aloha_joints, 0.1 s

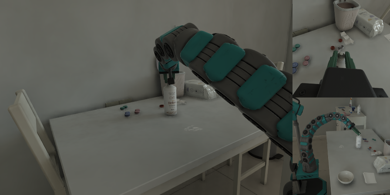R joints 27 -1 -23 16 23 21 33, 630 -35 917, 64 -50 -58, -62 -79 0, 20. Torso joints 205. Camera -62 498 1055, 84 -49 -24, -51 -86 -6
[0.475, -0.018, -0.407, 0.278, 0.405, 0.371, 0.569, 0.24, 0.205]

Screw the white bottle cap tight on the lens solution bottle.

[0.589, -0.003, -0.450, 0.216, 0.384, 0.442, 0.770, 0.00, 0.204]
